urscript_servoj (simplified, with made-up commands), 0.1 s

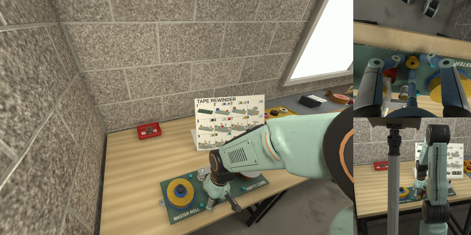R joints -7 7 131 -3 32 -76, 320 42 17, -1 0 -100, 9 100 0, 38, tips 0 -27 146, 24 14 146, -24 14 147. Torso joints 185. Base. Camera 65 205 619, 81 -5 -58, -6 -100 0
servoj([-0.1247, 0.1233, 2.2857, -0.0455, 0.5535, -1.3196])
rq_move(186)
set_thumb([0.000, -0.027, 0.146])
set_index([0.024, 0.014, 0.146])
set_middle([-0.024, 0.014, 0.147])
set_torso([0.185])
set_base([0.000, 0.000, 0.0000])

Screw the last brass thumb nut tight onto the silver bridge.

rq_move(202)
set_thumb([0.000, -0.023, 0.146])
set_index([0.020, 0.012, 0.146])
set_middle([-0.019, 0.011, 0.147])
